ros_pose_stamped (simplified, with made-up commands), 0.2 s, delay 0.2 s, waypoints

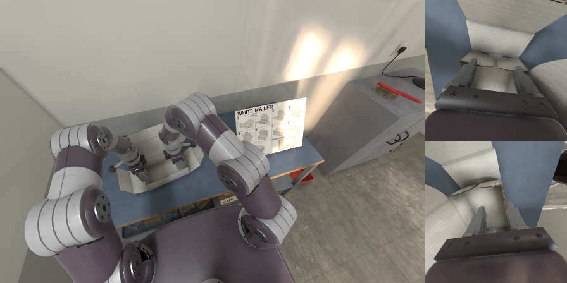R 448 17 130, 5 2 -100, -99 -11 -5, 46. L 473 200 85, 0 0 -100, 99 15 0, 81. Base. Head -18 53. Camera 10 -23 835, 57 -18 -80, -31 -95 0
right_pose: {position: {x: 0.4479, y: 0.0172, z: 0.1296}, orientation: {x: -0.745, y: 0.666, z: -0.012, w: 0.022}}
right_gripper: {position: 0.0455}
left_pose: {position: {x: 0.4727, y: 0.1997, z: 0.0853}, orientation: {x: 0.654, y: 0.757, z: -0.001, w: 0.002}}
left_gripper: {position: 0.0812}
base: {forward: 0.0000, left: 0.0000, turn_left: 0.000}
head: {pan: -0.312, tilt: 0.926}

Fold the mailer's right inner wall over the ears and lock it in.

right_pose: {position: {x: 0.4793, y: -0.0498, z: 0.1454}, orientation: {x: -0.579, y: 0.815, z: -0.002, w: 0.015}}
right_gripper: {position: 0.0253}
left_pose: {position: {x: 0.4704, y: 0.1995, z: 0.0745}, orientation: {x: 0.653, y: 0.758, z: -0.006, w: -0.006}}
left_gripper: {position: 0.0818}
base: {forward: -0.0001, left: -0.0001, turn_left: 0.000}
head: {pan: -0.309, tilt: 0.927}
